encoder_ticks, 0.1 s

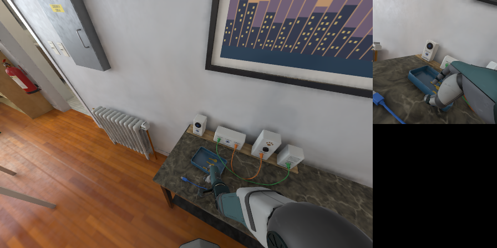R joints -77 32 134 -43 26, 147 507 78, -17 41 -89, 54 80 27, 20, tips 16 22 124, 15 72 125, 7 43 74. Torso joints 575. Base. Head 75 45. Camera -39 252 769, 18 68 -71, 97 -26 0
1171,2417,3573,1561,2338,20,16,22,124,15,72,125,7,43,74,575,0,0,2048,2901,2561

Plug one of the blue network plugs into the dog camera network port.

1146,2446,3585,1513,2456,20,16,22,124,15,71,125,7,43,75,575,0,0,2048,2900,2561
